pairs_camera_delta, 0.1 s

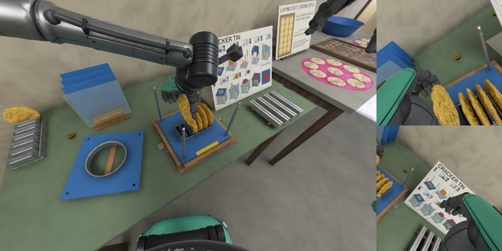R 329 -193 292, -3 62 79, -59 -65 49, 96, tips 15 -12 123, 21 106 124, 4 106 125, -13 107 122, -28 104 102. L -12 -67 434, 6 58 81, 57 65 -50, 87, tips 14 8 124, 21 -98 125, 4 -91 125, -13 -90 122, -28 -91 108. Base. Head -7 42. Camera 473, 2 -62 -78

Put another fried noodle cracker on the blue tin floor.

R: position x=+0 y=+0 z=+0 | L: position x=-3 y=+8 z=+12 rotation rx=-5.1 ry=+3.1 rz=-0.1 grip=-15 thumb thumb_x=+1 thumb_y=-10 thumb_z=+2 index index_x=-1 index_y=+10 index_z=+1 middle middle_x=+0 middle_y=-1 middle_z=+0 ring ring_x=+0 ring_y=-1 ring_z=+0 little little_x=+0 little_y=+0 little_z=+0 | base forward=+0 left=+0 turn_left=+0.0 | head pan=+0.0 tilt=-0.1
